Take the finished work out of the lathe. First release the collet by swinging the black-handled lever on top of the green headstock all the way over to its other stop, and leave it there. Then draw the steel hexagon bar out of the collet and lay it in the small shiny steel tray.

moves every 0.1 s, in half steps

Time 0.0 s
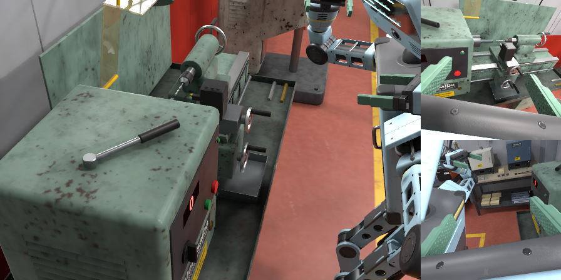C537 R590620565486514402401496513110e611685642 L589621458425529559562503578110e608662380

L500500500500500500497
L489504493
L472510480499500498491
L446518464499498498500
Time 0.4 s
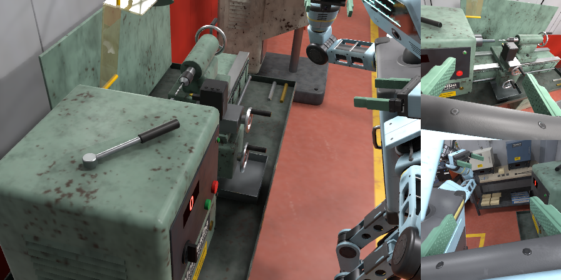C537 R590620565486513402401496513110e611685642 L585622455425530559562502578100e605665381

L422524455499498498494
L401528458
L389530466500498500495
L380530478
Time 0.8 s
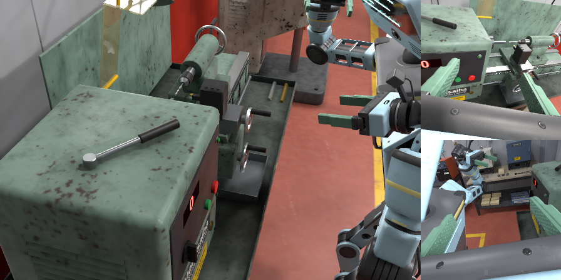C537 R590620565486514402401496513110e611685642 L564629447425530558562502579089e593681388

L376528490503496501495
L374526500
L374526507502496499496
L371524513501494497500
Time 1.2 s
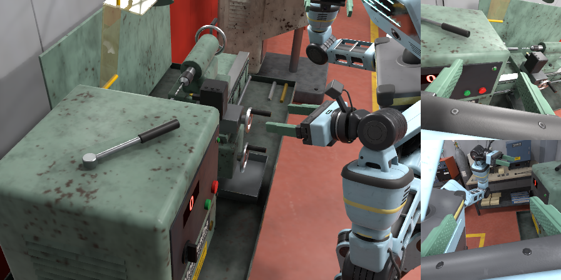C537 R590620565486514402401496513110e611685642 L537635448424531557560500580080e590690393

L371522518501492497494e489490504
L375520520500488496500e480476505
L377518524500486493500e468466509
L383516522500482488495e449464528
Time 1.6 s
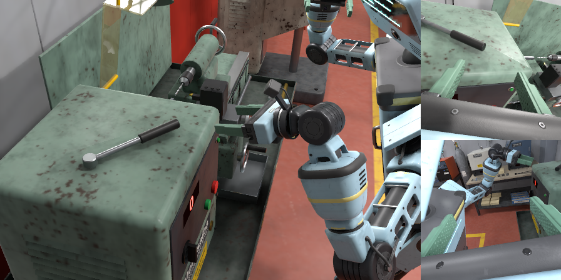C537 R590620565486514402401496513110e611685642 L514639452422535552555498584074e585685395

L392512522497476483500e428470552
L399510522495472480497e421466567
L408510522493464472500e419454576
L421504519490458467500e422438583
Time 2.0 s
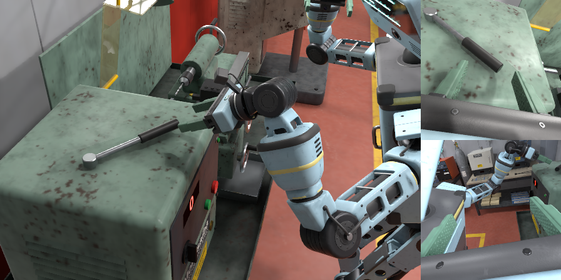C537 R590620565486514402401496513110e611685642 L490643458421553531533495594066e569678408

L440498517488454463500e431430587
L460492512488454463500e450416576
L476492507489462469500e471424554
L488492503492472479500e485442534
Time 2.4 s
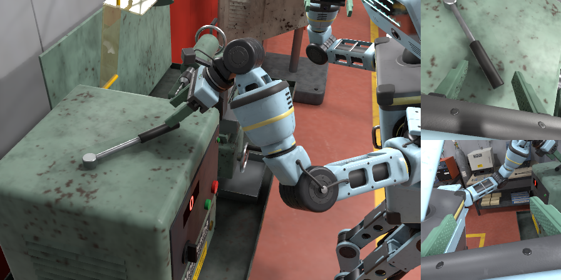C537 R590620565486513402401496513110e611685642 L482641460431573503504499600066e558662423

L495496499e492470518
Le499490503
L499498498
L500500500500500500500
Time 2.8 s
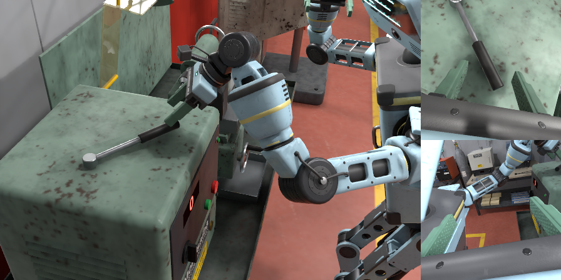C537 R590620565486513402401496513110e611685642 L482641460433574500500500600066e557658425

hold
L498504501
L489522502e502504492
L479538503e505508488
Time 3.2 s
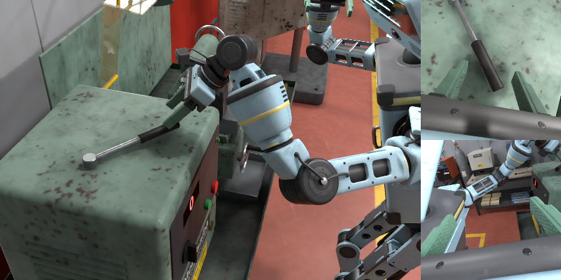C537 R590620565486513402401496513110e611685642 L480644461433574500500500600066e558658425

L477550504e505518488
L482552501
L489550490
L500534472500502500500
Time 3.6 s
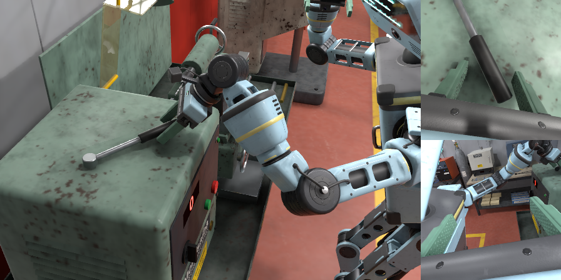C537 R590620565486513402401496513110e611685642 L477654460433574500500500600067e559663422

L515516451500508500500
L526510429499512498500
L526508415500514500500
L521506409498514501500
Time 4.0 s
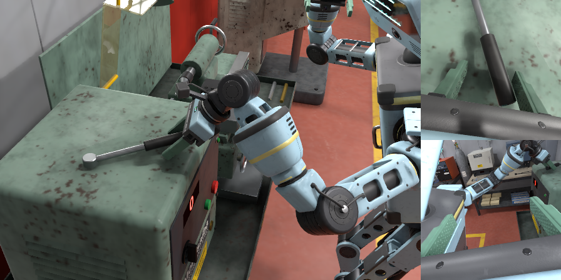C537 R590620565486513402401496513110e611685642 L482655446433574507509499600067e566666411

L513506409497514499500
L505504411497514499500
L498502413498514501500
L493502418498512501500
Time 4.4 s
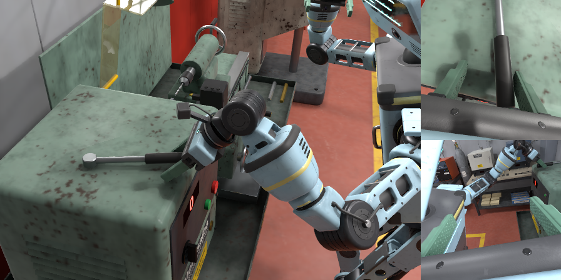C537 R590620565486513402401496513110e611685642 L483656429434574514520500598067e574666401

L492502431500510500500
L489502446500506500500
L490502459500504500500
L491502468
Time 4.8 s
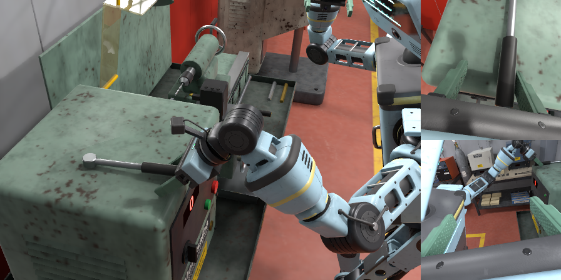C537 R590620565486513402401496513110e611685642 L482656419435574518525499597067e576666399

L495502480498502501500
L497500490
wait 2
L498502492
L496502489
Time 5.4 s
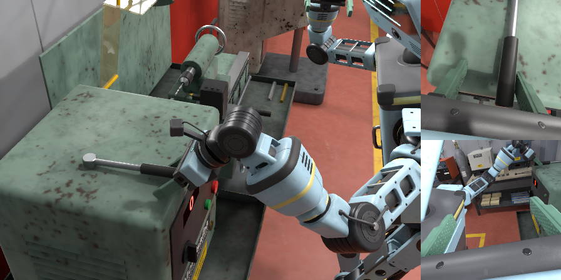C537 R590620565486513402401496513110e611685642 L482656418435574518526500596068e576665399

L495502484
L492502479
L492502475
L498502497500498500500
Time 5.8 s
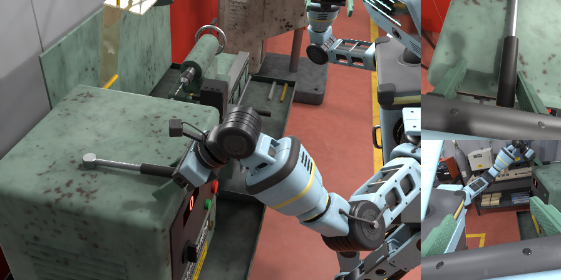C537 R590620566486513402401496513110e611685642 L482656418436574518527500596069e576665399

L500502496
hold
hold
hold
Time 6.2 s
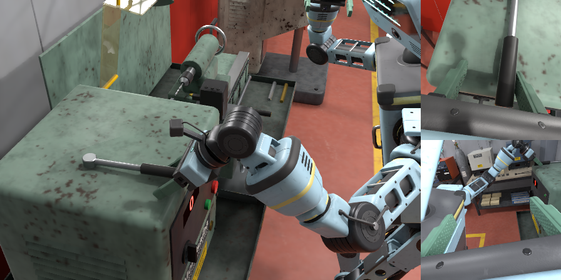C537 R590620565486513402401496513110e611685642 L482656418435574518526500596067e576665399

hold
L502484496500498500500
L508466502497498499497
L510448517494502501500
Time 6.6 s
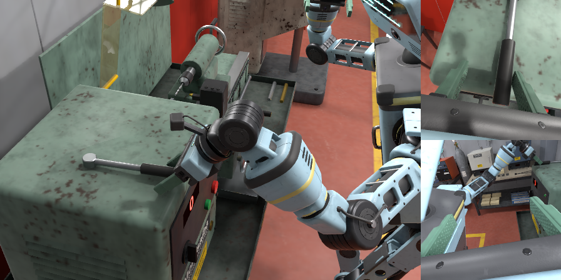C537 R590620565486514402401496513110e611685642 L482651419435575517526501597064e575664400

L506446538487508501495
L492458570475522501500
L479474594464534502495
L470486611455544503500
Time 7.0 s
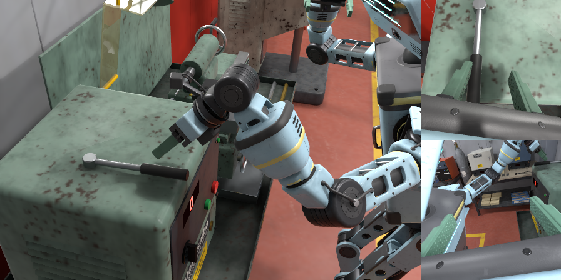C537 R590620565486513402401496513110e611685642 L480643435437577513543521588055e567658409

L467492617451548503495
L464494621449550504500
L464494624449550504496
L468496623454548504500
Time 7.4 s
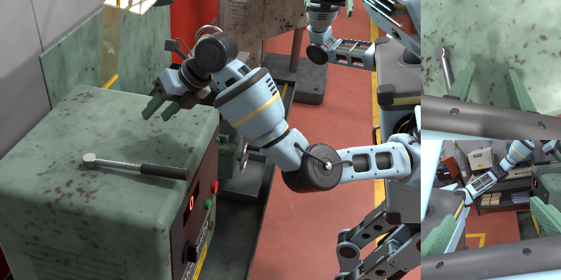C537 R590620565486514402401496513110e611685642 L473642461439579507570549553046e558650426

L476502621460542503500
L488508621467534503500
L499512624475526505500
L505518627481520504500
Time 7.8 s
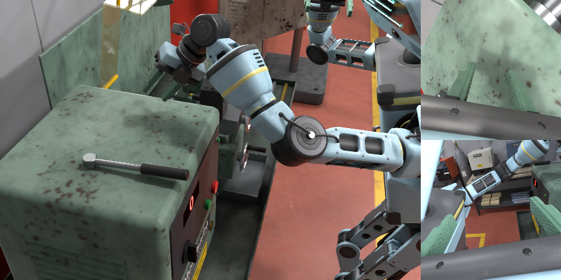C537 R590620565486514402401496513110e611685642 L471644487439579503577559522046e553646443

L510520627485518502500
L510520624485518502500
L511524621485516502500
L511536610487516501500
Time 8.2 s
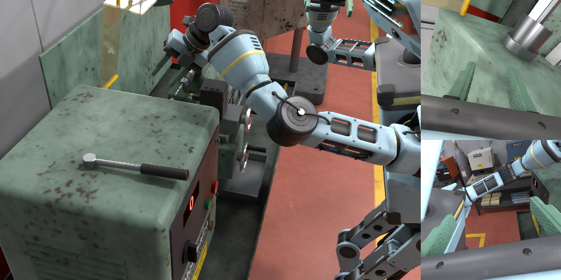C537 R590620565486514402401496513110e611685642 L473649513438578501578562506046e552645460

L509550594488516500500
L509566574490514499500
L509576562490512499500
L509584555490512499500e496546528
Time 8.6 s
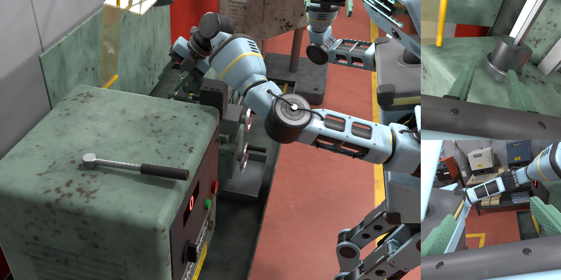C537 R590620565486514402401496513110e611685642 L475663529439579501579561492046e551649470

L509584555490512499500e498546532
L510582552492510498500
L509578550492510498500
L507562540495508499500
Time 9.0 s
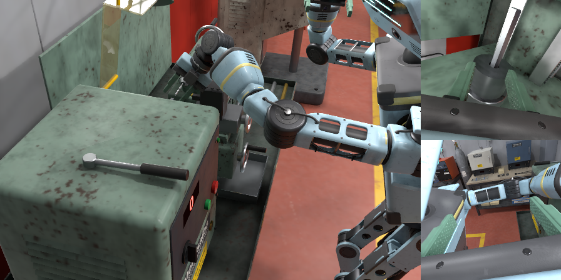C537 R590620565486514402401496513110e611685642 L477681540440580501579559482046e551658477

L505544527496506500500
L504522514497504499500
L500508504
hold
hold
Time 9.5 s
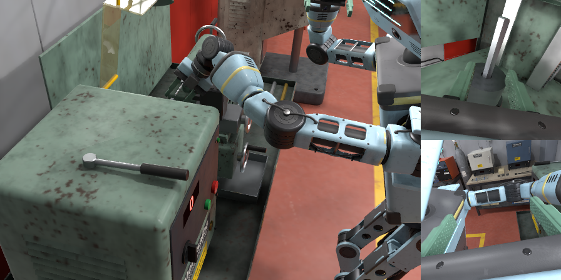C537 R590620565486513402401496513110e611685642 L477685543440580501578559479046e552661480

L494510497498498501500
L486520492496496500500
L478532487494494501500
L471538487492494502497
